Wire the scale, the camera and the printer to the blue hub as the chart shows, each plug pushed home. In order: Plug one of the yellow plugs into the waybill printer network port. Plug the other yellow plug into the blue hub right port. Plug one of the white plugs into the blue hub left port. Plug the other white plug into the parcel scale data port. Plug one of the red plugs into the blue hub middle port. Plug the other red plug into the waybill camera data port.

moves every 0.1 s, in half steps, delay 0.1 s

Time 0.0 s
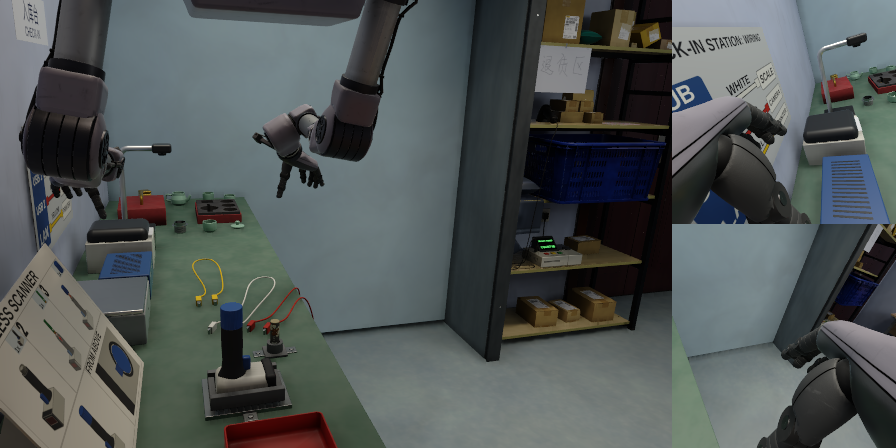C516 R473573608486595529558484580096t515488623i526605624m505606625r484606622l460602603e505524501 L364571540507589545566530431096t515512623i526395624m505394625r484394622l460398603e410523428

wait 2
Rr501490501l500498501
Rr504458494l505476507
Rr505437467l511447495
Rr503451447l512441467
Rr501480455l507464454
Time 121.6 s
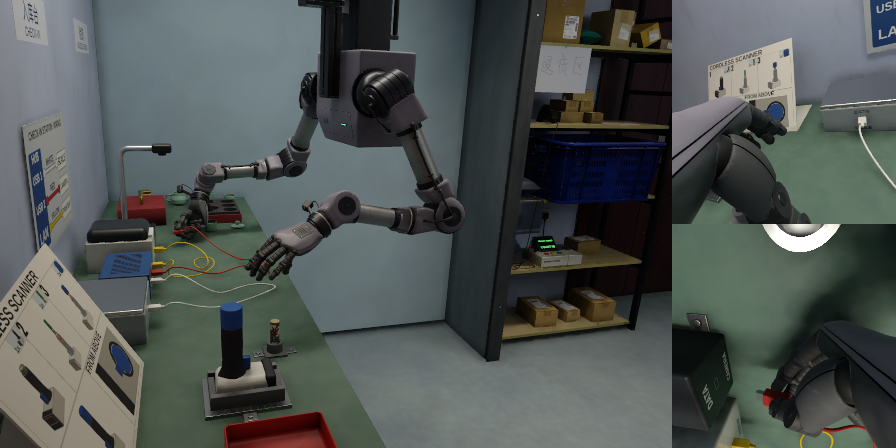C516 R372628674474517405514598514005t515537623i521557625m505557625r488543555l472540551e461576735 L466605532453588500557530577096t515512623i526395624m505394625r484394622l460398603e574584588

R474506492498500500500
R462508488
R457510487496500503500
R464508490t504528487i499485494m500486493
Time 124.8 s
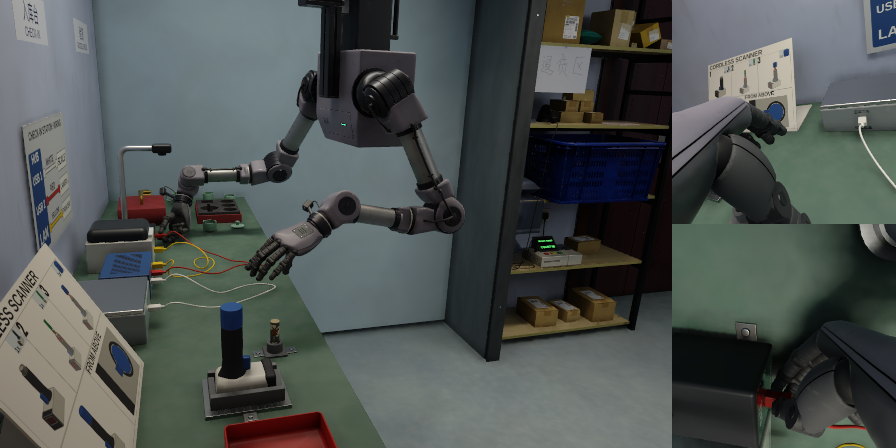C516 R358630670474518405511598515004t513539623i521557625m505559625r488543555l472540551e449578721 L466605532453588500557530577096t515512623i526395624m505394625r484394622l460398603e574584588

Rt505525489i499485494m500486493l500500499
Rt505528487i499484493m500484492
Rt504524490i499487495m500487494
R500502500t501509497i500495498m500495498l500500501
R496502499t500500499i500501500m500501500l500500501
R495502497506500499500
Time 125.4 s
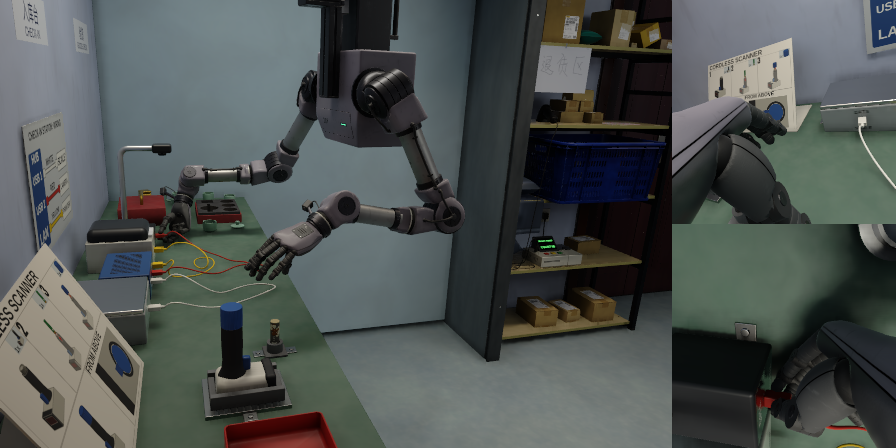C516 R358630670474518405512598515006t513537623i521558625m505559626r488543555l472540551e449578721 L466605532453588500557530577096t515512623i526395624m505394625r484394622l460398603e574584588

R496500499514500500500t500500499i500501500m500502500
R496498503518500501500i500501500
R499496508520500501500t501499500i500503500m500504500
R505494517512500500500t501498500i500504500m500504500
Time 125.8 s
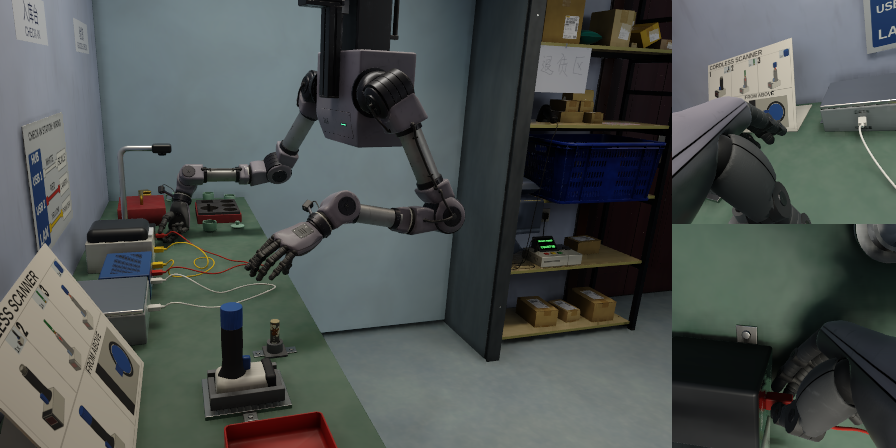C516 R357630671474528408512596526010t512535623i522559625m505560626r488543555l472540551e449579719 L466605532453588500557530577096t515512623i526395624m505394625r484394622l460398603e574584588

R511494527t501497500m500502500
R519490531r500499503l500499502
R529482530t501498501r500498506l501498505
R538472524t501499501r500497507l501498506
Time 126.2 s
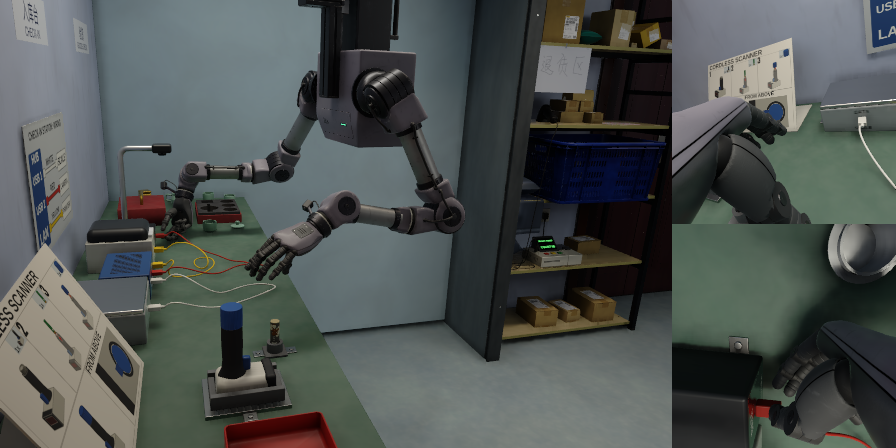C516 R360628676474532409512595529016t513532623i522563625m505563626r488542557l472540552e453577727 L466605532453588500557530577096t515512623i526395624m505394625r484394622l460398603e574584588

R544462521r500499506l500499505
R544454519t501500501r500500504l500499503
R541452515r500500503
R530462509l500500501
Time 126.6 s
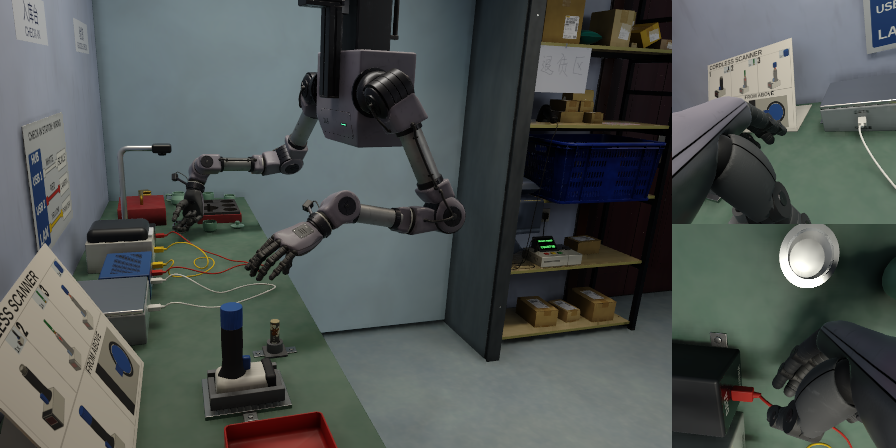C516 R370620681474532409512595530017t514531624i522563625m505563626r489540565l473538558e460569743 L466605532453588500557530577096t515512623i526395624m505394625r484394622l460398603e574584588

R519476505
R508488501
hold
hold
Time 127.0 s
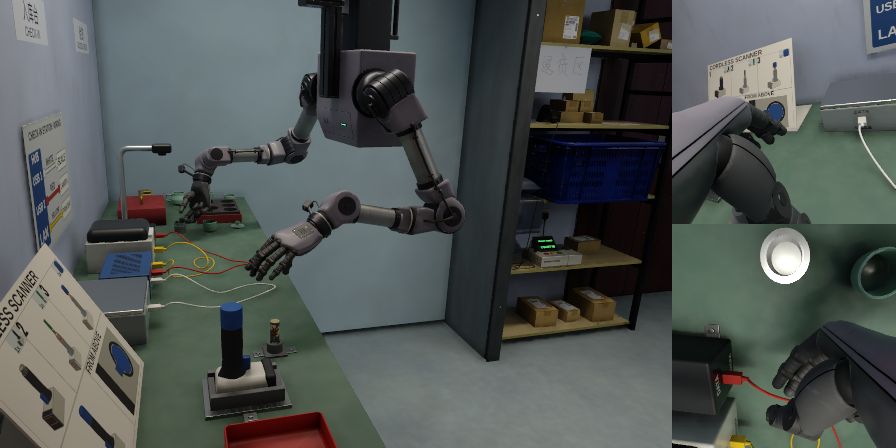C516 R373615682474532409512595529017t515531625i522563625m505563626r489540566l473538559e460565747 L466605532453588500557530577096t515512623i526395624m505394625r484394622l460398603e574584588

hold
R515494506t500497500i500503500m500502500
R532488511t500494500i501506500m500506500
R550482520t500491500i501509500m500509500
R561480522t500489500i501510500m500510500
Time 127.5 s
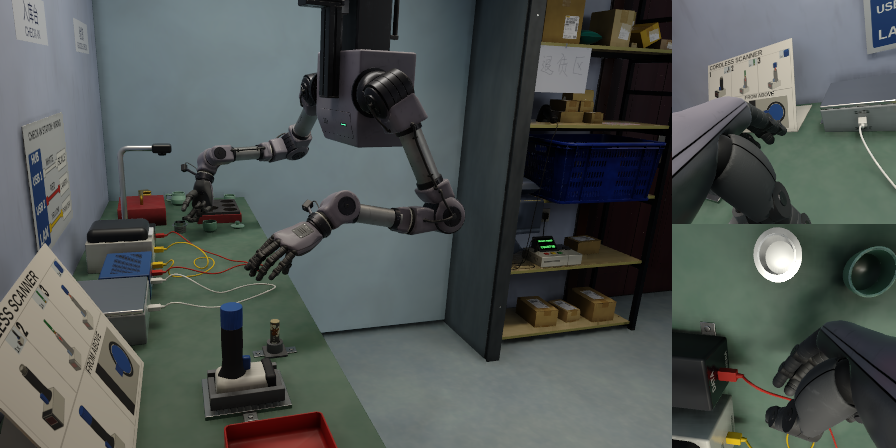C516 R378613683474531409512595529025t515527625i522567625m505567626r489540566l473538559e463556756 L466605532453588500557530577096t515512623i526395624m505394625r484394622l460398603e574584588

R549482516t500489500i501511500m500511500
R534488507t500489500i501511500m500511500
R514494502
R506498499
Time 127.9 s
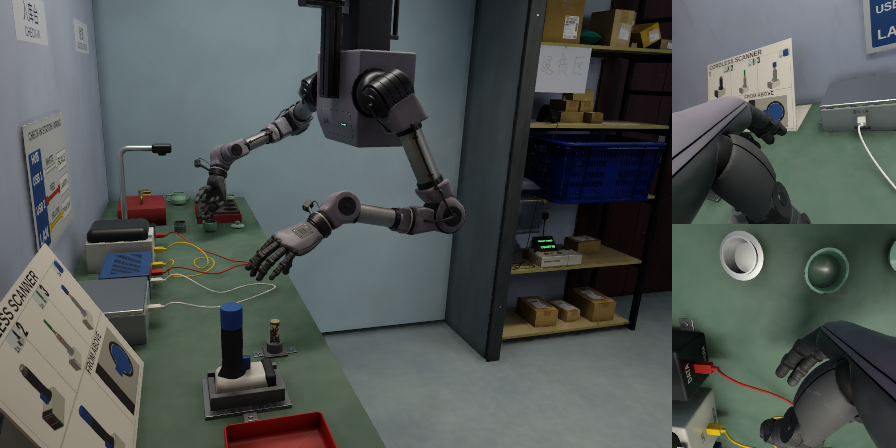C516 R387610686474532409512595529053t515513625i524581626m505581626r489540566l473538559e460537765 L466605532453588500557530577096t515512623i526395624m505394625r484394622l460398603e574584588

hold
hold
hold
hold
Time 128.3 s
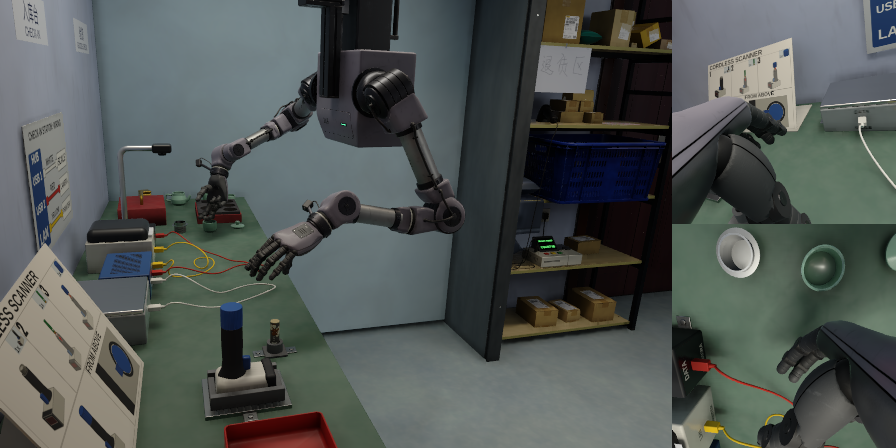C516 R388610686474531409512595529057t515511625i524583626m505583626r489540566l473538559e460537765 L466605532453588500557530577096t515512623i526395624m505394625r484394622l460398603e574584588

hold
hold
hold
hold
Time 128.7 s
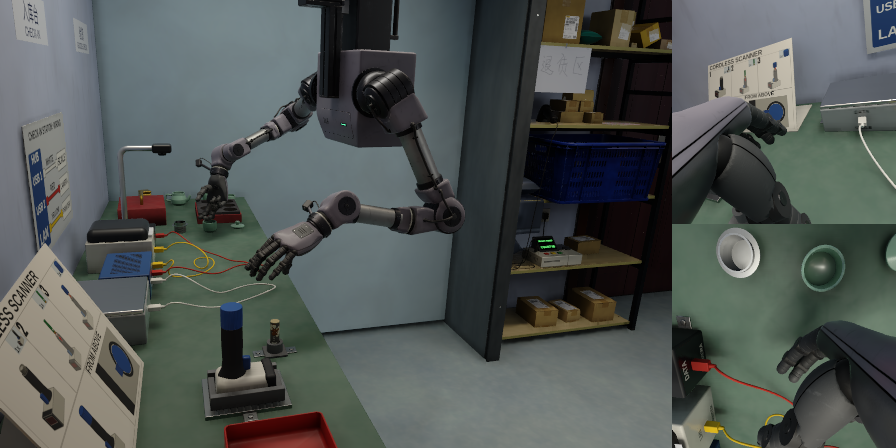C516 R388610686474531409512595529057t515511625i524583626m505583626r489540566l473538559e460537765 L466605532453588500557530577096t515512623i526395624m505394625r484394622l460398603e574584588

hold
hold
hold
hold
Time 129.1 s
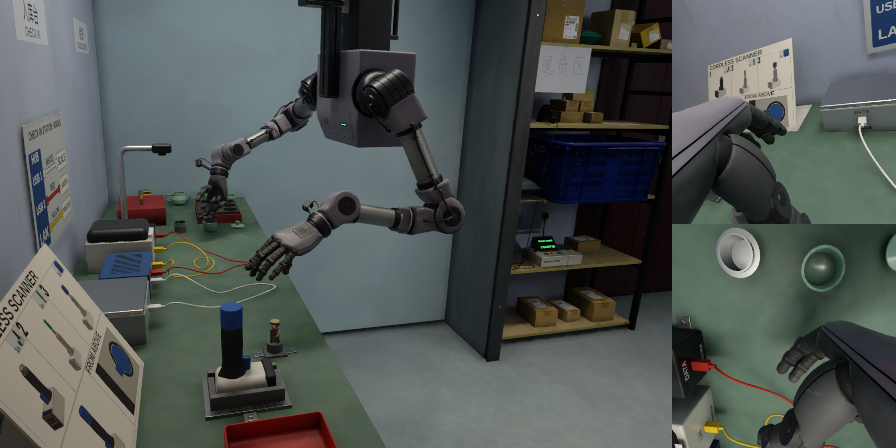C516 R388610686474531409512595529057t515511625i524583626m505583626r489540566l473538559e460537765 L466605532453588500557530577096t515512623i526395624m505394625r484394622l460398603e574584588

done
